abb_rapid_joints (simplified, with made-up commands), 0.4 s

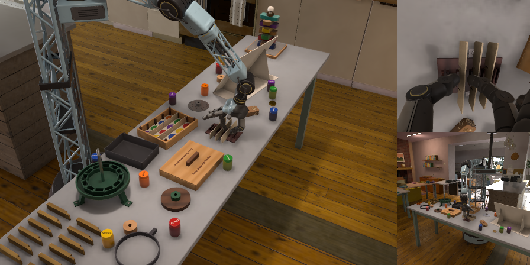R joints 42 91 22 60 -29 48 -155, 679 -351 48, -17 16 -97, -72 65 24, 13, tips 0 -20 175, 30 124 157, 0 17 178, -30 122 160. Torso joints 861. Base. Camera 183 -1881 1194, 18 79 -59, 98 -21 1
MoveAbsJ [42.4,91.0,22.0,60.0,-29.4,47.7,-154.6], v10, fine, tool0;
g_MoveTo 13.4;
Set_thumb [0.0,-19.9,175.3];
Set_index [30.3,123.9,157.4];
Set_middle [0.0,16.8,177.7];
Set_ring [-30.3,121.6,159.8];
Set_torso [860.8];
Set_base [0.0,0.0,0.0];

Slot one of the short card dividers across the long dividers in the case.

MoveAbsJ [42.3,91.4,22.0,59.8,-29.5,47.4,-154.6], v10, fine, tool0;
g_MoveTo 14.1;
Set_thumb [0.0,-19.0,175.5];
Set_index [30.3,124.6,156.8];
Set_middle [0.0,16.1,178.1];
Set_ring [-30.3,124.6,156.8];
Set_base [0.1,0.0,0.0];
